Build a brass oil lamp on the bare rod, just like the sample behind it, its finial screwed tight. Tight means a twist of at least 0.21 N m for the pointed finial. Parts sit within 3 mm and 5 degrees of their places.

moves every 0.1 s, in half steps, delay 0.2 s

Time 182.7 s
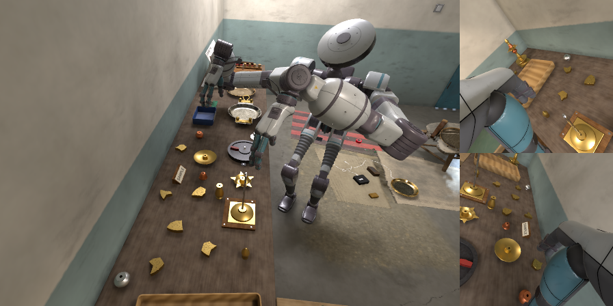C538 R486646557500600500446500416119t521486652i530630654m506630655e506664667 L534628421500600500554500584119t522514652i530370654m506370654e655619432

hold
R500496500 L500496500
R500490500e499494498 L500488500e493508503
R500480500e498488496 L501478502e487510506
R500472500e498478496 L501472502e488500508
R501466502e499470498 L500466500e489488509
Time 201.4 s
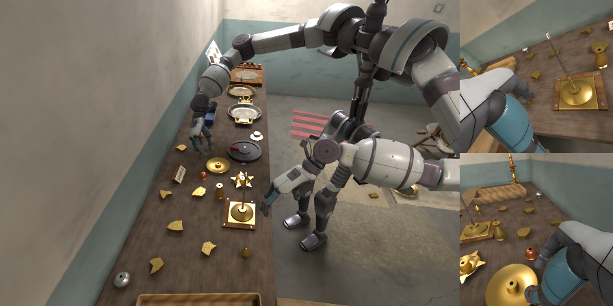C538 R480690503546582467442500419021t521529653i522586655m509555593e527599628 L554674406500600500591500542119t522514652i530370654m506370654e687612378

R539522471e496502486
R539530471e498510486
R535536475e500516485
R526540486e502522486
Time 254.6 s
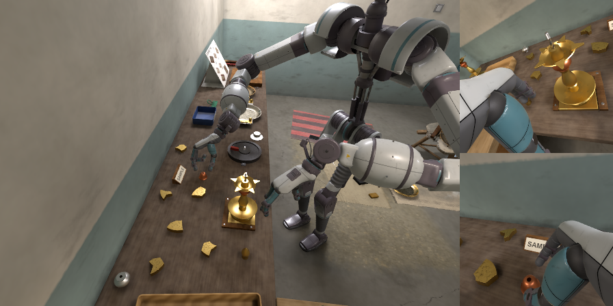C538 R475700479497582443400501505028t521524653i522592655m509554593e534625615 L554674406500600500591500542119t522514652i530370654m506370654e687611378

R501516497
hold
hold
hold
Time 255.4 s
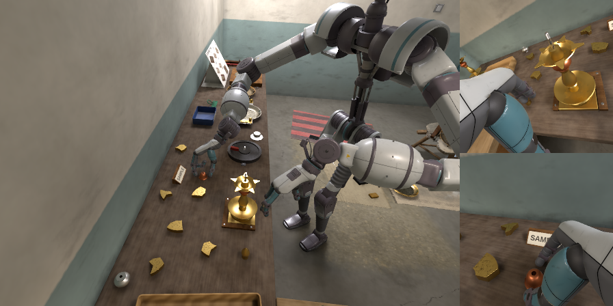C538 R475704477497582443400500506028t521525653i522591655m509554593e535627613 L554674406500600500591500542119t522514652i530370654m506370654e687611378

Rt500504500i501494500
Rt500504500i500494500
Ri500494500
Rt500504500i501494500
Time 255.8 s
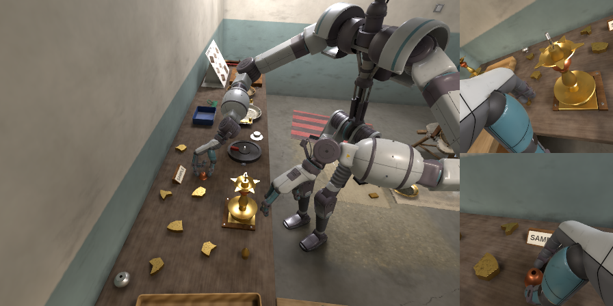C538 R475704477497582443400500506018t522531653i523584655m509554593e535627613 L554674406500600500591500542119t522514652i530370654m506370654e687611378

Rt500504500i500499500
Rt500503499i501495499
Rt501510497i502488496m500500497
Rt501518495i503480494m500499496
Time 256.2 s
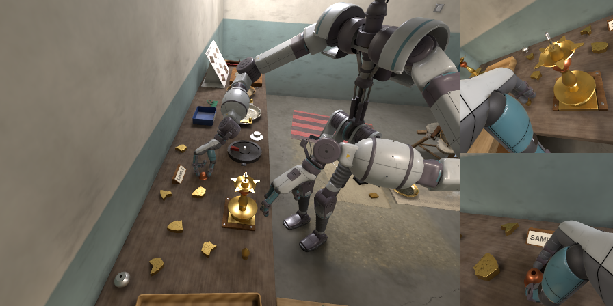C538 R475704478497582443400500506014t522533653i523581655m509554593e535627613 L554674406500600500591500542119t522514652i530370654m506370654e687611378

Rt502520494i503479493m500500496
Rt502520495m500500496
Ri503480494m500500496
Rm500500496
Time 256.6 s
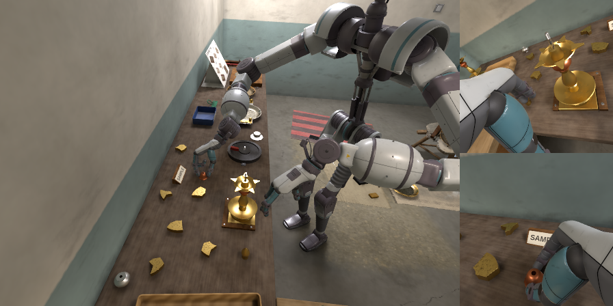C538 R475704477497582443400500506012t521534653i523579654m509554588e535627613 L554674406500600500591500542119t522514652i530370654m506370654e687611378

Rm500500496
hold
R500498500m500500496
R500482500
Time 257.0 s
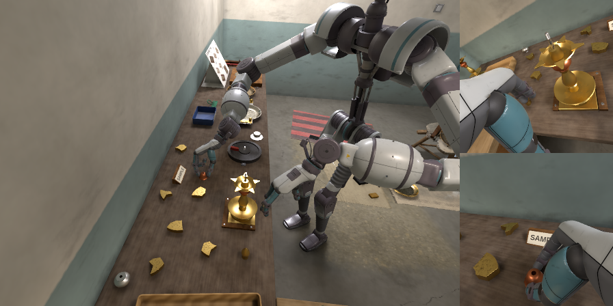C538 R475704477497582443400500506012t521534653i523579655m509554583e535627613 L554674406500600500591500542119t522514652i530370654m506370654e687611378

R502460499500498500500
R503428497501492502500m500501498e482458517
R507404492500484500500e472438521
R510386484500470500500e464420523
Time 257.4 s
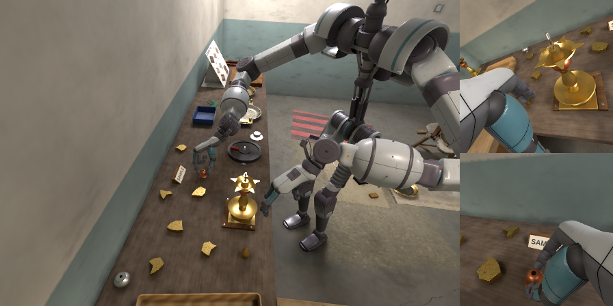C538 R475696477498582443400500503012t521534653i523579655m509554580e533623615 L554674406500600500591500542119t522514652i530370654m506370654e687611378

R517384475500456500500e459406517
R524388462500446500500e455394503
R529392454501442497500
R531412453501446497500
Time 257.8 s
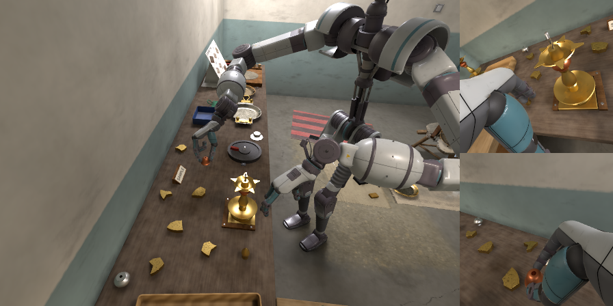C538 R480671471514582444403499474013t521534653i523579655m509555579e525604618 L554674406500600500591500542119t522514652i530370654m506370654e687611378

R528428452500452500500t504520495m500501500
R529440454500456500500
R531442448500456500500
R533446443500454500500
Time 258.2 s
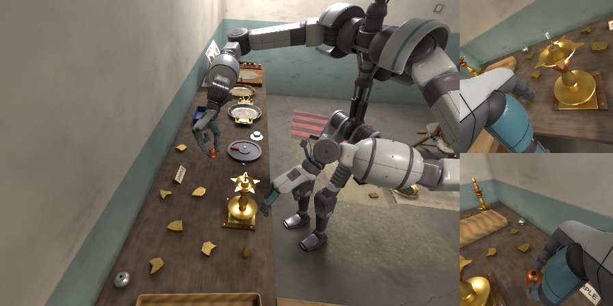C538 R488655461533582454419500441013t521534653i523579655m509556579e517585610 L554674406500600500591499542119t522514652i530370654m506370654e687612378

R541448435500452500500e490516436
R550446422499448498500e498548419
R562450410501446497500e497544393
R568456398500448500500e500524375
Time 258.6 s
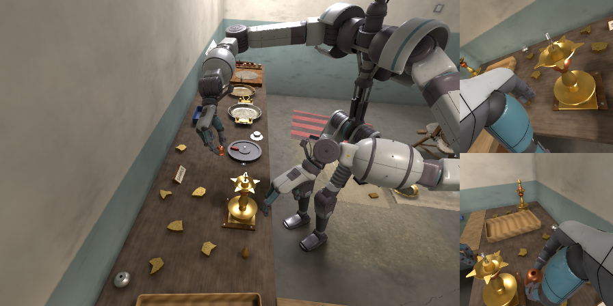C538 R497644448548582469445500416013t521534653i523579655m509556579e515586596 L554674406501600500591499542119t522514652i530370654m506370654e687612378

R572478399500454500500e504518370
R566498408500470500500e510516392
R554516427500486500500e512514422
R536520455498494501500e510512454
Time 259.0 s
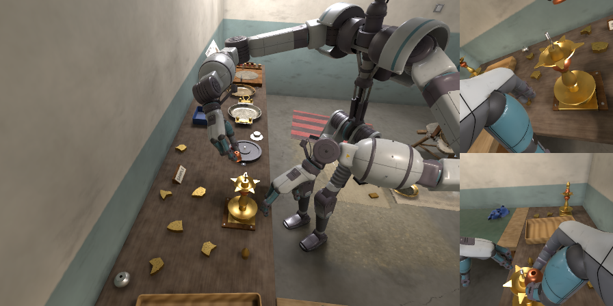C538 R512639427556582486475500403013t521534653i523579655m509556579e516590570 L554674405500600500591500542119t522514652i530370654m506370654e687612378

R520514477
R507510492
hold
hold
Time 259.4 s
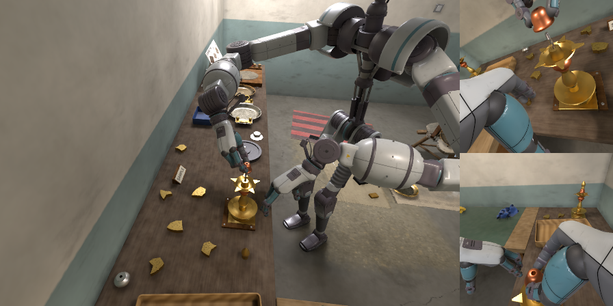C538 R518642420556582487478500402013t521534653i523579655m509556579e517592563 L554674406500600500591500542119t522514652i530370654m506370654e687611378

hold
hold
R498502501501500497500
R497508499
R499510498501500497500
